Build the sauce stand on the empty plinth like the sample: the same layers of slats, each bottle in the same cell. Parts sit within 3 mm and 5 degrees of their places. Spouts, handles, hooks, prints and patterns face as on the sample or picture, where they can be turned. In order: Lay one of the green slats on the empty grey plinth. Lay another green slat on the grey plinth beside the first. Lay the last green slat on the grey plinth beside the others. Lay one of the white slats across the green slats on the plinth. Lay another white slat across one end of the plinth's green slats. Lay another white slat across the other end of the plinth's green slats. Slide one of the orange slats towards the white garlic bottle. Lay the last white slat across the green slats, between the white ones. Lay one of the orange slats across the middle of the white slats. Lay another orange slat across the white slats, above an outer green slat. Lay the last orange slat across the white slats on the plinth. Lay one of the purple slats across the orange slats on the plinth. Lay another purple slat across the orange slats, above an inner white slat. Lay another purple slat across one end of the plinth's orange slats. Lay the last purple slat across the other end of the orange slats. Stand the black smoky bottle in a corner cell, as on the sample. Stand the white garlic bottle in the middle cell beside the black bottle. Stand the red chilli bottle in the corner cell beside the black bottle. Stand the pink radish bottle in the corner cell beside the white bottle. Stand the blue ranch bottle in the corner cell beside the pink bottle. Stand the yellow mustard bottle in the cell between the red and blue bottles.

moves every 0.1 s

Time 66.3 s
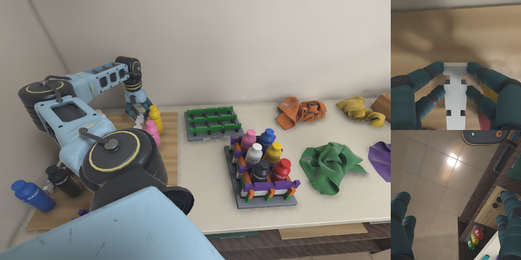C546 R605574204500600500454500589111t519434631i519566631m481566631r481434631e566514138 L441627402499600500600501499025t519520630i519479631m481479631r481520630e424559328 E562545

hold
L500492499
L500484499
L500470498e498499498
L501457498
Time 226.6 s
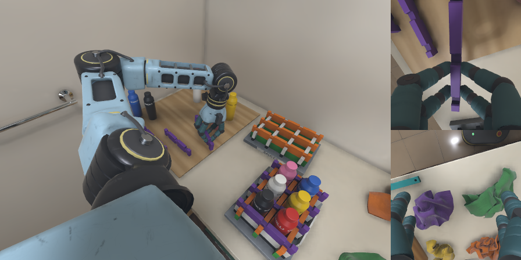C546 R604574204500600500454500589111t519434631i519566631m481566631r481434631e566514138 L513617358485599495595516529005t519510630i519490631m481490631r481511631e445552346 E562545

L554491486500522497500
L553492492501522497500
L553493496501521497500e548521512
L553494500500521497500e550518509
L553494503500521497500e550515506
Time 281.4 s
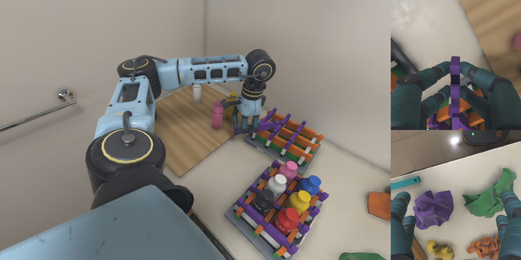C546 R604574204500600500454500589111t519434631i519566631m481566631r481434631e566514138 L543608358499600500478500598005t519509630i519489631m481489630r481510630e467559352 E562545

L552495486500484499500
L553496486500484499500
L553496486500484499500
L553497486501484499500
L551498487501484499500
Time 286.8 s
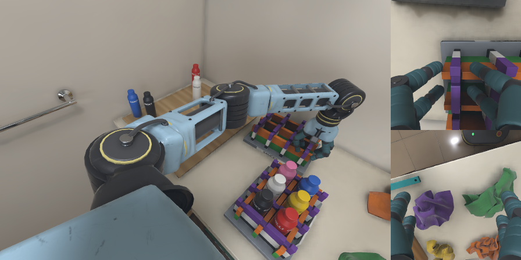C546 R604574204500600500454500589111t519434631i519566631m481566631r481434631e565514138 L597622345503600498429503570037t518527631i519474631m481474631r481526631e519567336 E562545

Lt500505500
Lt500499500
L498496500t500497500
L498489500
L495478501
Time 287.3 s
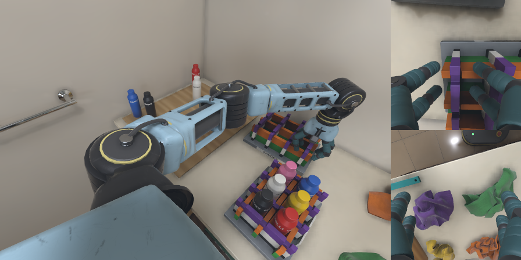C546 R604574204500600500454500589111t519434631i519566631m481566631r481434631e565514138 L597621345503600498429503570040t518529631i519472631m481473631r481528630e519566336 E562545

L489466504500499500500
L479461509500498500500
L468465513500497501500
L459473517500497501500
L453480520500497501500
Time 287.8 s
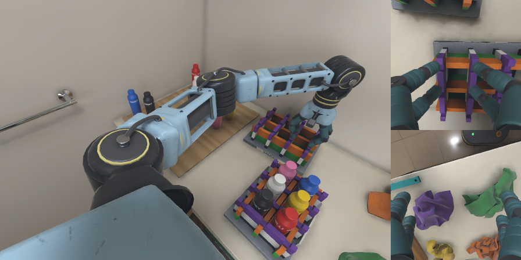C546 R604574204500600500454500589111t519434631i519566631m481566631r481434631e565514138 L588607349503600498427503568040t518528631i519472631m481473631r481528630e511562343 E562545

L450486522500497501500
L448491523500496501500
L446493523499496501500
L444494524499496501500
L442494524500496501500
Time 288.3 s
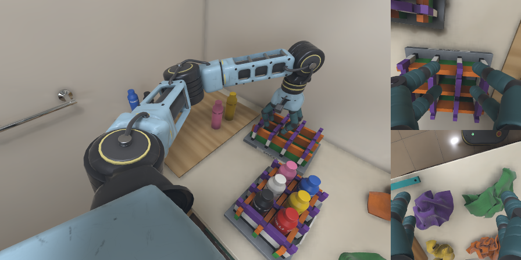C546 R604574204500600500454500589111t519434631i519566631m481566631r481434631e565514137 L567603359503600498424503564040t518528631i519472631m481473631r481528630e490561351 E562545

L441495525500495501500
L440494526500495501500
L438495526500495501500
L436494527500495501500
L435494528500495501500
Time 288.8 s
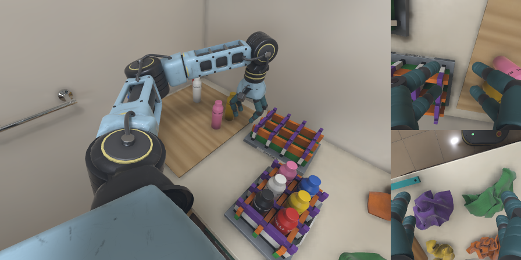C546 R604574204500600500454500589111t519434631i519566631m481566631r481434631e566514137 L542601370502600499419503559040t518528631i519472631m481473631r481528630e467558352 E562545

L435494528500495501500
L435494528500495501500
L435494528500495501500
L435495528500495501500
L435495527500495501500
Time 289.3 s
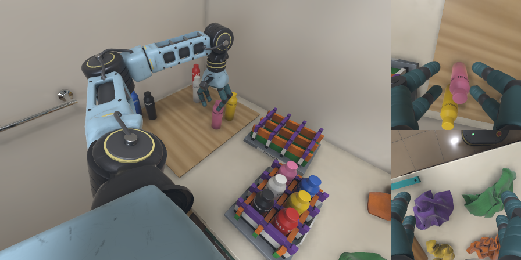C546 R604574204500600500454500589111t519434631i519566631m481566631r481434631e566514138 L515599383502600499415502553039t518528631i519472631m481473631r481528630e447553347 E562545

L434495527501495502500
L435495527501495502500
L435495528501495501500
L435496528500495501500e482496487
L435497528500495501500e485498488
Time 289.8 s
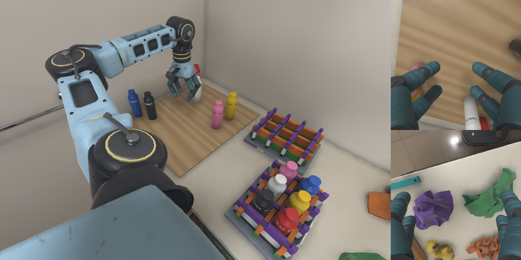C546 R604574204500600500454500589111t519434631i519566631m481566631r481434631e566514138 L487597396501600499411501546039t518528631i519472631m481473631r481528630e436549339 E562545

L435498527501495501500e489499492
L437499526501495501500
L440500525501495501500
L444502523501496501500
L450505521501496502500
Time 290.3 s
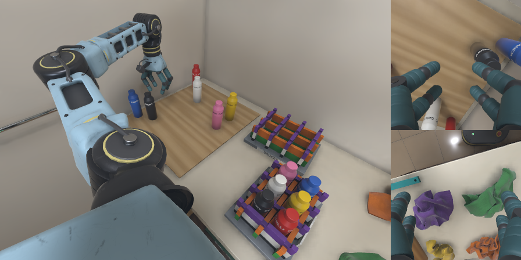C546 R605574204500600500454500589111t519434631i519566631m481566631r481434631e566514138 L461597408501600499408501540039t518528631i519472631m481473631r481528630e433549337 E562545

L458510518
L469513513501498501500
L483515507
L492512502
hold
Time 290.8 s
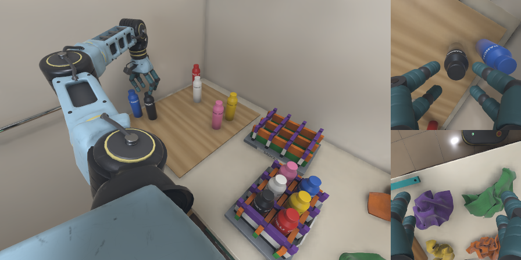C546 R605574204500600500454500589111t519434631i519566631m481566631r481434631e566514138 L449603413500600500407500538039t518528631i519472631m481473631r481528630e434549338 E562545

hold
hold
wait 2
L500499498
L501498497
hold
